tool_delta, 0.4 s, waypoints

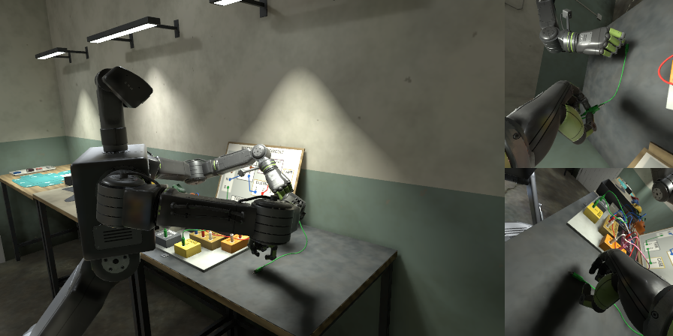R 16 518 1008, 0 100 0, -77 0 64, 12, tips 17 28 106, 17 66 108, 6 43 74, -10 40 67, -21 39 59. L 108 405 1204, 42 91 5, -14 1 99, 1, tips 17 -35 106, 19 -56 108, 7 -45 63, -10 -43 56, -22 -41 51. Base. Camera 564, -1 21 98, 100 4 0

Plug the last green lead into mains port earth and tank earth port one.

R500515553500500497501t500500500i500500500m500501500r500500500l500500500 L500500500500500500501t501492496i502511493m500501501r500500500l500500500 B500500500
